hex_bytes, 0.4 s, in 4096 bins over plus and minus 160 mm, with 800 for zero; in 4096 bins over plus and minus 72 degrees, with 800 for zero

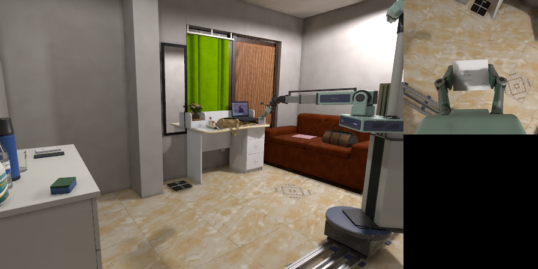R 589 244 2308, -52 82 26, 45 0 89, 65. Base. Camera 1212, 0 17 99, 100 0 0

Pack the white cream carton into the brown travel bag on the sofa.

8008008008008008005956BC6D87D5
